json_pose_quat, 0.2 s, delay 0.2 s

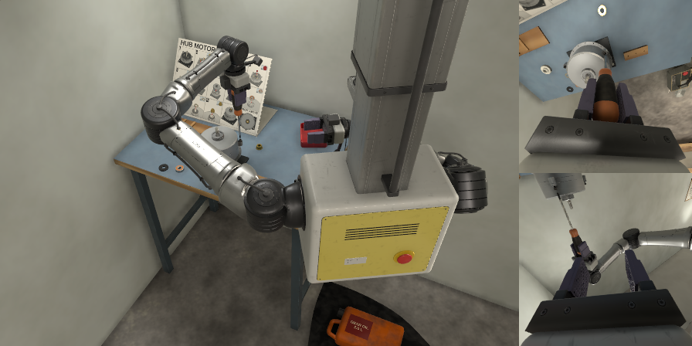R 451 63 1008, -3 100 0, -100 -3 0, 56. L 563 285 1080, 0 -1 -100, -87 -49 0, 29. Base. Camera -668 272 1922, 72 -3 -69, -8 -100 -4
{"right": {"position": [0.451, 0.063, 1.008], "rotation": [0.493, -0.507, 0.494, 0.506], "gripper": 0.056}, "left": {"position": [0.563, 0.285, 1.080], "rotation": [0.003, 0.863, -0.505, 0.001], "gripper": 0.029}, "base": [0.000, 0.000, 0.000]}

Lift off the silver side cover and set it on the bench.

{"right": {"position": [0.452, 0.063, 1.008], "rotation": [0.494, -0.507, 0.494, 0.506]}, "left": {"position": [0.541, 0.258, 1.095], "rotation": [0.001, 0.713, -0.701, 0.003], "gripper": 0.023}}
